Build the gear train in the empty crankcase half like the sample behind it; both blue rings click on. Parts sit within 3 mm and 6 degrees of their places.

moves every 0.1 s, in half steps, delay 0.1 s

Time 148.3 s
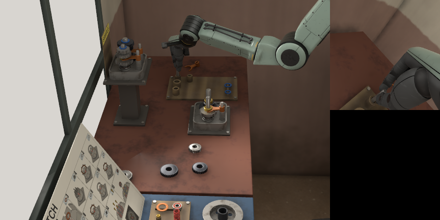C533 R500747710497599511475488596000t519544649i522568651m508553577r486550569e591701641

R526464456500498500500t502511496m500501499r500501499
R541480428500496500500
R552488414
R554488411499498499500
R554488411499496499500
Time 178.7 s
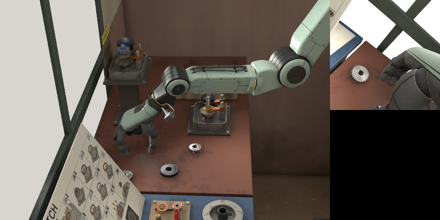C533 R464752583501600501400501504057t519519649i531594650m508594650r487548580e578694606

R456526453499480504500
R468518467499486504500
R484510482499492501500
R494502494
hold
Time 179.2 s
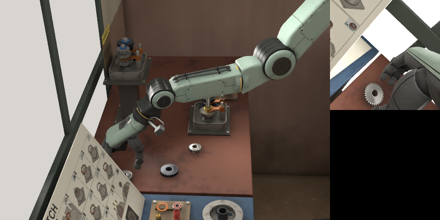C533 R457757575500600501400500492057t519518649i531594650m508594650r487548580e569687603

hold
hold
R498514493
R498526487
R498528490
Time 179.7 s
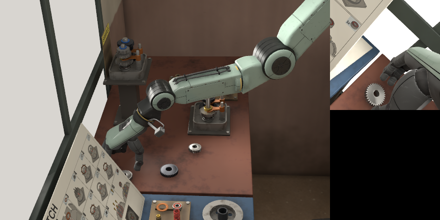C533 R457759574500600500400500492057t519518649i531594650m508594650r487548580e569686603

R498524496
R501514499
hold
hold
Rt500503500i500498500m500499500
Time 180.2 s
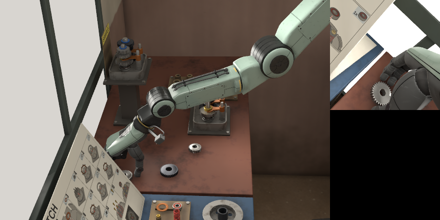C533 R457763573500600500400500492057t519519649i531594650m508594650r487548580e567684602

Rt500506500i500495500m500495500
Ri500495500
Rt500505500i500495500m500495500
Rt500505500i500495500m500495500
Ri500495500m500495500
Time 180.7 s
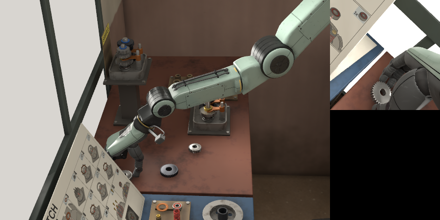C533 R457763573500600500400500492046t519523649i531588650m508588650r487548580e567685602

Rt500505500i500499500m500495500
Rt500501500m500495500
Rt500504499i499497500m500499500
Rt501510498i499494499m500497499r500500498
Rt501515497i499492499m500495498r500500496
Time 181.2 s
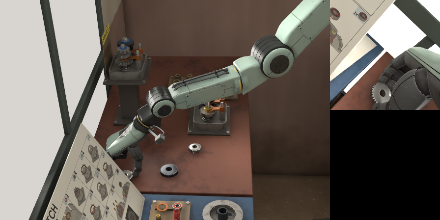C533 R457763573500600500400500492040t519526649i531585650m508584650r487548579e567684602

Rt501516497i499492498m500494498
Rt501516497i499491498m500493498r500500496
Rt501516497r500500497
Rr500500497
Rr500501497
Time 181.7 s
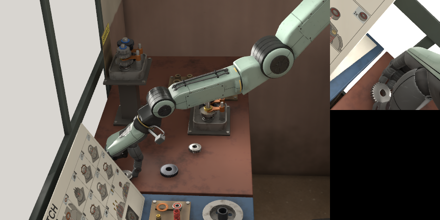C533 R457763573500600500400500492039t519527649i531584650m508584650r487548574e567685602

Rr500501497
R499498501
R502484504r500501497
R507468510
R523464525500496500500
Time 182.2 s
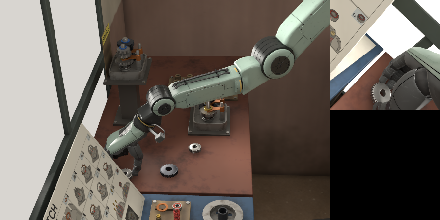C533 R457761574500600500400500492039t519527649i531584650m508584650r487550569e568685602

R539468540500492500500r500502499
R548470551500492500500
R555470558500492500500
R560470565500490500500
R564470569499488499500
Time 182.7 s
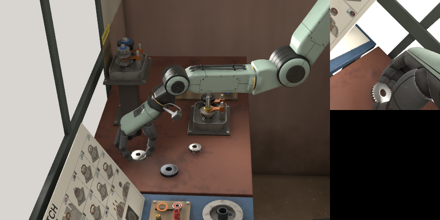C533 R471751588499600500401499484038t519527649i531584650m508584650r487552568e585700612

R565468571500488497500
R567466572501490499500
R567466572501490499500
R568468570500488497500
R565468571500488497500
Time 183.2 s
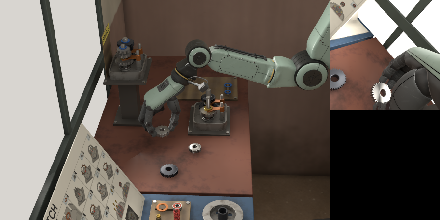C533 R487743605499600500403499475038t519527649i531584650m508584650r487552568e598706619

R567466572500488497500
R567466572500490497500
R567468572501490499500
R565468571501488499500
R561468566500488497500
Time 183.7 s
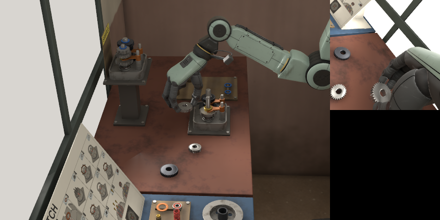C533 R508733626499600500407499464038t519527649i531584650m508584650r487552568e612711626

R554472560500492497500
R539480546501494499500
R525488529501496499500
R512494514500498497500
hold
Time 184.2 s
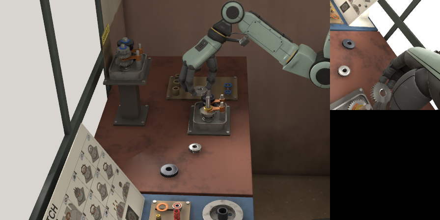C533 R518728636499600500409499459038t519527649i531584650m508584650r487552568e615711628

Rt503516496m500492497
hold
R504500501
R517504502
R527512504
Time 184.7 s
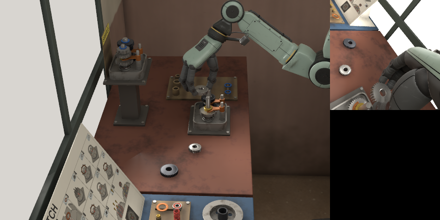C533 R519729637500600500409500459038t520527648i531584650m508583649r487552568e616711628

R528520505
R521526504
R511528500
R503530500
R500538500
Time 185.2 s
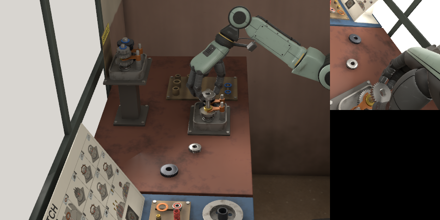C533 R524736637500600500409500459038t520527648i531584650m508583649r487552568e622713626

R499540501
R500532500t501516497m500493498
R500520500t500511499i500494499m500495499
R500510500t500502500i500499500m500499500
R500504500t501500500i500501500m500501500
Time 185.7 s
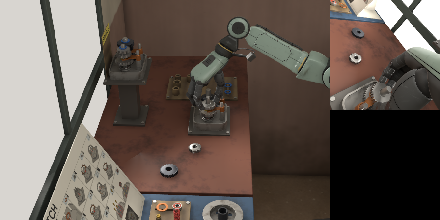C533 R523743637500600500409500459039t520526649i531584650m508584650r487552568e625713625

Rt501500500
Rt500500499i500501500m500501500
Rt500499500i500501500
Rt500498500i499502500m500502500
R500494500t500498500
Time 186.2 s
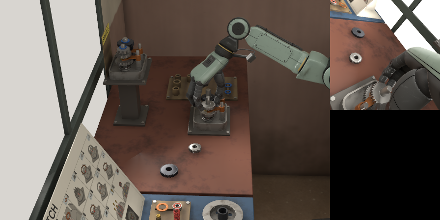C533 R523744637500600500409500459043t520524649i531586650m508585650r487552568e625713625

R501478499t500499500i500502500m500502500r500499502
R500458497i500502500m500503500r500498506
R497434492r500499506
R491428478r500499507
R479454450r500499506
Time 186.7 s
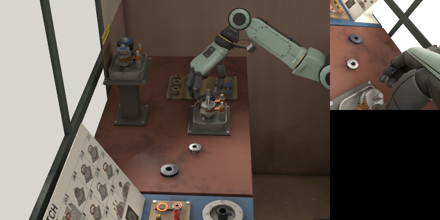C533 R523731635499600500409500459048t520522649i530589650m508589650r487550575e620712626

R470494427r500498505
R468532423t499500500
R471558431
R476576441
R479582447
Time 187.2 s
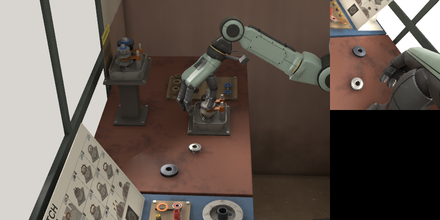C533 R515740616501600501409501459048t519522649i530589650m508590650r487548579e620712623

R482580452
R485572461
R489554471
R494534483
R498516493
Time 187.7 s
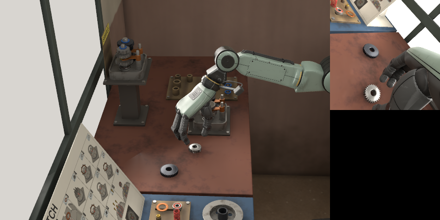C533 R511755607500600500409501459048t519522649i530589650m508590650r487548579e621713621

R500506500
hold
hold
R501512493
R501524487
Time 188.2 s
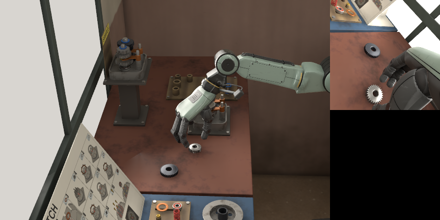C533 R511758606500600500409500459048t519522649i530589650m508590650r487548579e621713621

R501528490
R500524497
R500514500
R500504500
hold
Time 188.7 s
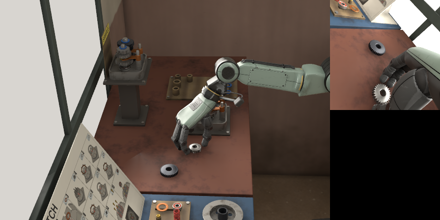C533 R511763605500600500409500459048t519522649i530589650m508590650r487548579e622713621

Rt500502500i500498500m500498500
Rt500505500i500494500m500495500
hold
Rt500505500i500494500m500495500
Rt500504500i500494500m500495500
Rt500504500i500494500m500495500
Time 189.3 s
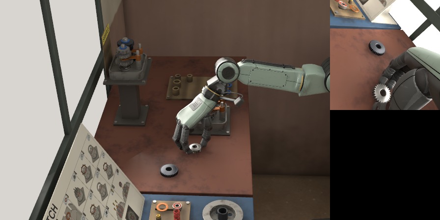C533 R511763605500600500409500459037t519527649i530583650m508583650r487548579e622713621

Rt500505500i500494500m500495500
Rt500501500i500498500m500495500
Ri500499499m500498500
Rt501507499i500495499m500498499r500500499
Rt501514497i499492498m500496498r500500497
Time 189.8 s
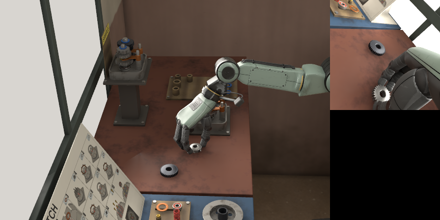C533 R511763605500600500409500459032t519528649i531579650m508578650r487548579e622713621

Rt502518496i499490498m500494497r500500496
Rr500500496
Rm500493498r500500497
Rr500500497
Rr500501497
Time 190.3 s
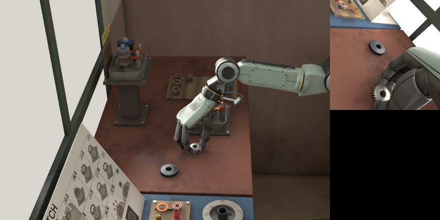C533 R511763605500600500409500459029t519530649i531578650m508578650r487548574e622713621

hold
R500498500r500501497
R499486501
R500468506t502517496r500501497
R505450524
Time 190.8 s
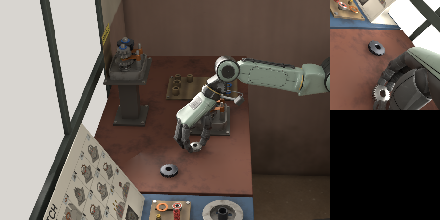C533 R511761605500600500409500459029t519530649i531578651m508578650r487550570e622713621

R510440542
R511434555r500501499
R513432559
R513430562
R513432562
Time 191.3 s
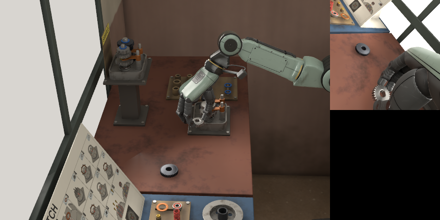C533 R514742619499600500409499459029t519530649i531578651m508578650r487551567e620712623

R513436559
R513442553
R509456539
R506472525
R502486513
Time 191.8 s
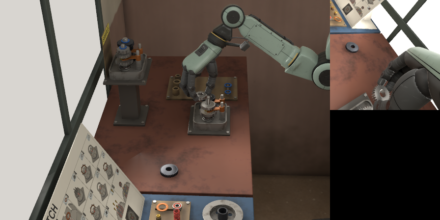C533 R517728632499600500409499459029t519530649i531578651m508578650r487551567e616711627

hold
hold
R514504511
R527510523
R529520525
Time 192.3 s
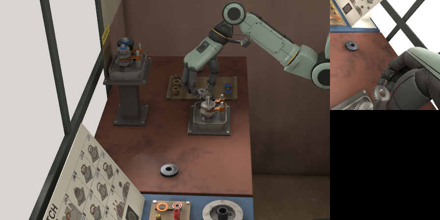C533 R520729634500600500409500459029t519530649i531578651m508578650r487551567e618712627

R523528519
R513534510
R503534503
R500532500
R500526500t501513497i499493498m500495498
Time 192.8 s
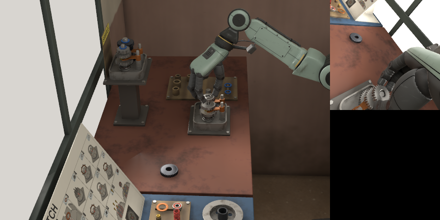C533 R523738637500600500409500459029t519530649i531578651m508578650r487551567e623713626

R501516499t500504499i500498499m500498499
R500506500t500499500i500501500m500501500
hold
Ri500501500m500501500
Rt500499500i500501500m500501500
Rt500497500i500503500m500503500
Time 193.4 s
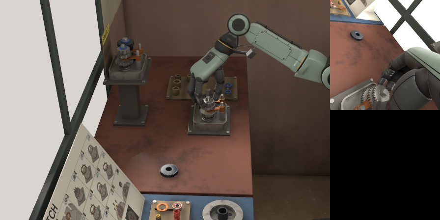C533 R523740637500600500409500459033t519528649i532580651m508580650r487551567e624713625

Rt500496500i500504500m500504500
Rt500498500m500504500r500499502
R500496500t500501500i499503500r500499506
R500480500t500503500r500497508
R500460497i499500500r500498508
R497434494500502500500r500499506
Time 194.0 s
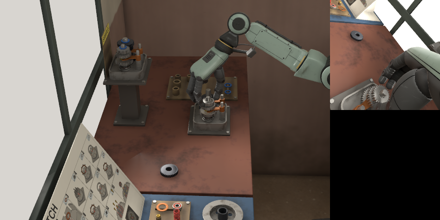C533 R523738637500600500409500459040t519526649i531585651m508585650r487549573e623713625

R490422485500504500500t500499500i500501500m500501500
R475454457500510500500t500496500i500505500m500505500
R460500429500518500500t500492500i500508500m500508500r500500501
R454534418499522499500t500490500i500510500m500510500
R454546418500522500500t500492500m500508500
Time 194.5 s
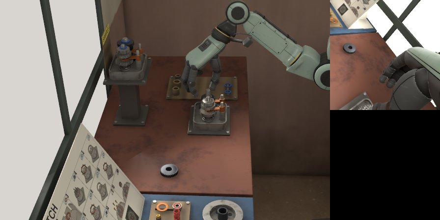C533 R517727626500600500405500468050t519522649i530591651m508591650r487548579e617712624

R454552418500522500500
R456554419499522501500
R454554420500520503500
R454554418500520503500
R454554418500522503500
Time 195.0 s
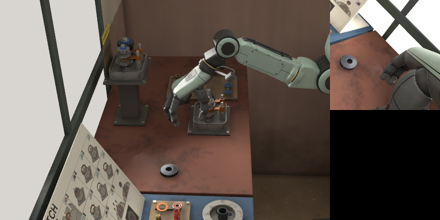C533 R504741604501600501401501488062t519516649i531596651m508597650r487548580e613711618

R456554419499522501500
R457550423499520501500
R460546432500518503500
R469536446500514503500
R479524464499510501500
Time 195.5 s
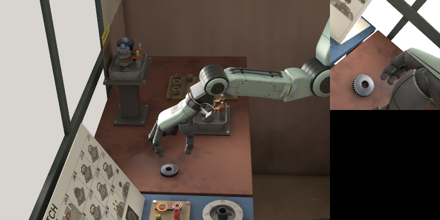C533 R493753585501600501400501506062t519516649i531596651m508597650r487548580e605708611

R491512483499504501500
hold
hold
hold
R497514492
